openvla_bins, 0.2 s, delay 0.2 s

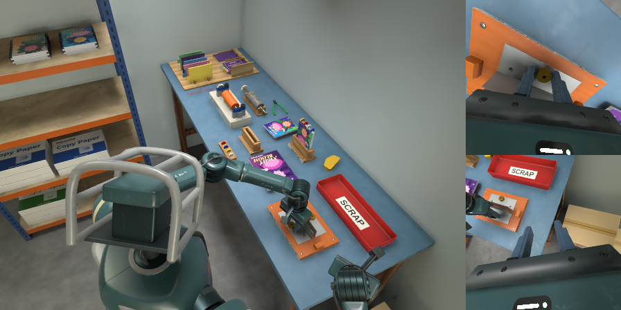R 333 314 876, 37 16 91, 81 43 -40, 40. L 225 265 1213, 0 71 71, -64 -54 54, 32. Base. Camera 1898, 0 -71 -71

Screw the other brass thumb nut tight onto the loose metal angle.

128 128 128 128 128 128 94 128 128 128 128 68 68 74 128 128 128
